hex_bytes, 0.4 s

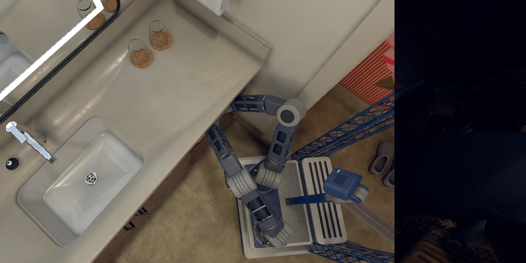R 106 1387 678, -53 73 44, 64 0 76, 6, tips 12 30 104, 17 49 105, 3 49 105, -10 48 103. L -93 1385 386, -39 86 33, 64 0 77, 6, tips 13 -30 104, 17 -49 105, 4 -49 105, -11 -48 102. Camera 1934, 0 96 28, 100 0 0

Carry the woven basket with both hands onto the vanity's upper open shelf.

7A78038C2800800800FFF8008008008008008008008008007F580D80B7D380B8D17EF7F4814FFA800800800800800800800800800800800800
